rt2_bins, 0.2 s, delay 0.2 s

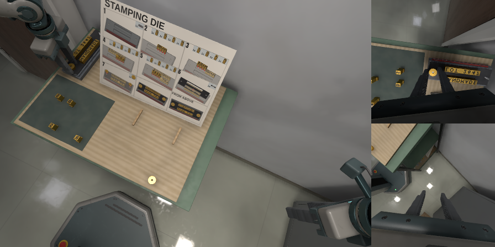R 511 -475 206, 0 1 -100, 61 -79 0, 50. L 616 367 56, 0 0 -100, 94 33 0, 32. Base. Camera 381 -155 717, 35 7 -94, 46 -88 10

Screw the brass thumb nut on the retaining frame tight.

0 128 128 128 128 128 128 155 128 128 128 128 129 43 255 128 128 128
